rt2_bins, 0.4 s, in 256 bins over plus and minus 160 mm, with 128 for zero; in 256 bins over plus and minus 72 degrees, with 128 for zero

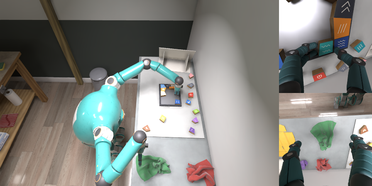R 333 -341 260, 0 0 -100, 0 100 0, 126, tips 0 -75 146, 12 74 147, -12 74 147. L 646 321 47, 9 32 -94, 17 93 33, 44, tips 0 31 145, 12 -30 147, -12 -31 147. Base. Camera 368 -735 1412, -4 60 -80, 100 4 -2

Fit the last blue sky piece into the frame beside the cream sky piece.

0 128 128 128 128 128 128 0 128 128 128 128 128 128 128 128 128 131 133 129 128 128 121 164 128 129 128 128 128 128 128 128 128 128 128 128
